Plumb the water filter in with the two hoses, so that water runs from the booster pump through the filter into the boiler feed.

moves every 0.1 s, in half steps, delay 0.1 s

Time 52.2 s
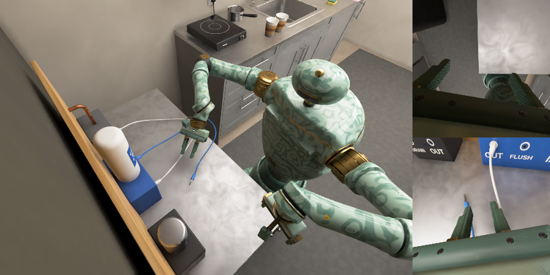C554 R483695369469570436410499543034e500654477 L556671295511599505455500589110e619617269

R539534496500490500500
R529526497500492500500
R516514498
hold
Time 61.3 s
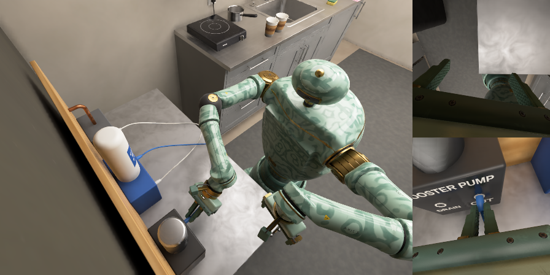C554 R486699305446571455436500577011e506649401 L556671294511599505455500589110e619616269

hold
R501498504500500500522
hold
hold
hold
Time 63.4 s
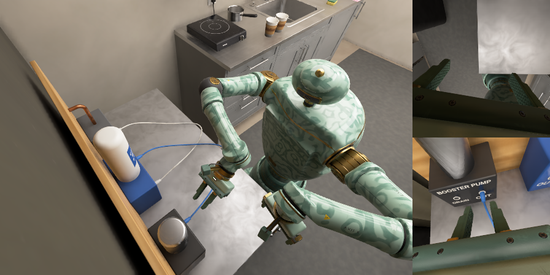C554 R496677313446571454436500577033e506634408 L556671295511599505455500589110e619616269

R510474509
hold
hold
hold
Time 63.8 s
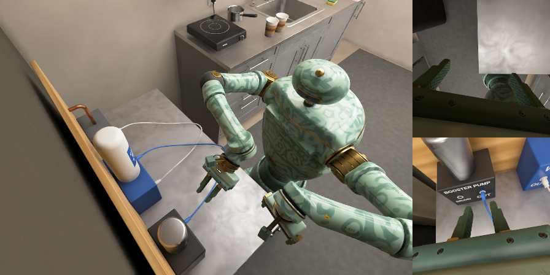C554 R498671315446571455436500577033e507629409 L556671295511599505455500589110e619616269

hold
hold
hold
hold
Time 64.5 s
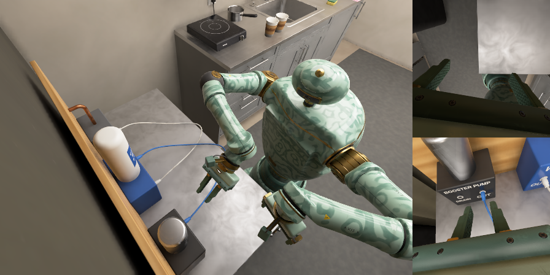C554 R498671315446571455436500577033e507629409 L556671295511599505455500590110e619616269

done
